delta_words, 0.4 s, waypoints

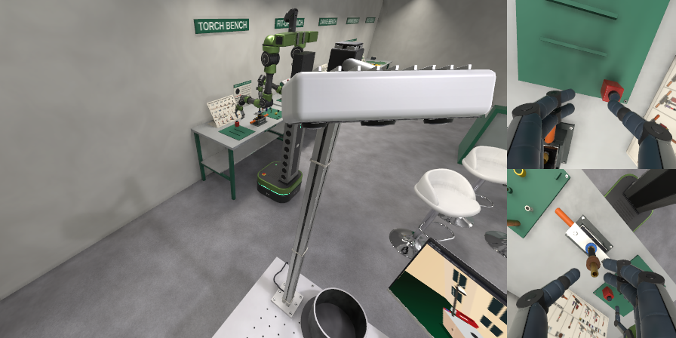R 83 790 2443, 1 100 -4, 18 -4 -98, 32, tips 0 -25 145, 12 24 146, -12 24 146. L -147 953 2285, 1 100 0, -85 1 52, 47, tips 0 32 146, 12 -32 146, -12 -31 146. Base. Camera 1866, 1 59 81, 100 -1 0

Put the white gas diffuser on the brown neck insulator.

R right 29 down 18 away 64 tipaway 0 close 18t500505500i500497499m500496500 L right 0 tipleft 1 close 1t500500499i500500500m500500500 B500500500
